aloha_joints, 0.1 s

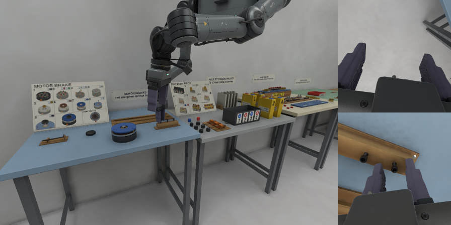R joints -17 9 -2 95 -33 -76 -58, 302 -242 896, 0 0 -100, 100 9 0, 32. L joints 52 -6 -26 38 -76 -66 28, 587 6 1095, 3 -12 -99, -94 -34 1, 82. Torso joints 701. Base. Camera 984 382 1238, -74 -60 -31, -63 78 0
[0.911, -0.105, -0.460, 0.668, -1.330, -1.160, 0.483, 0.87, -0.296, 0.154, -0.036, 1.660, -0.582, -1.320, -1.013, 0.34, 0.701, 0.000, 0.000, 0.000]

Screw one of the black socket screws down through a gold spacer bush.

[0.912, -0.105, -0.460, 0.668, -1.330, -1.160, 0.483, 0.87, -0.295, 0.151, -0.035, 1.662, -0.579, -1.324, -1.009, 0.07, 0.701, 0.000, 0.000, 0.000]
